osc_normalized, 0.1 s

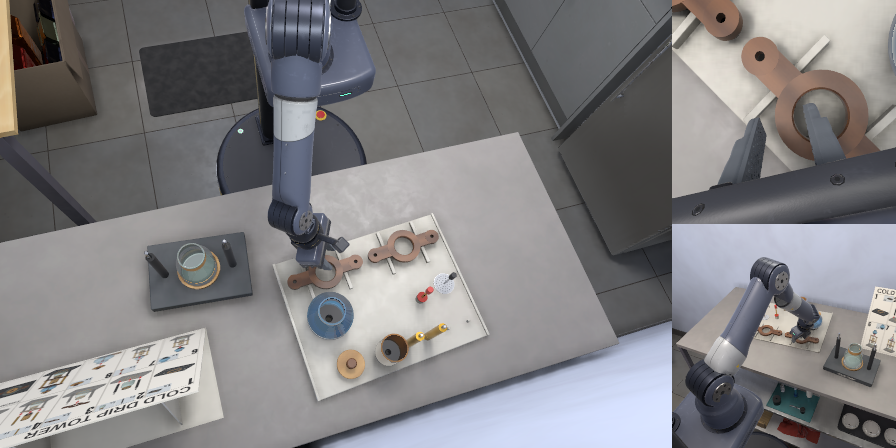R 569 -69 41, 18 36 -92, 90 -44 1, 37. Base. Camera 878 -243 1103, -33 19 -92, 28 95 9

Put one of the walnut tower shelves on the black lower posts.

[0.001, 0.001, -0.026, 0.000, 0.000, 0.000, 0.32, 0.000, 0.000, 0.000]
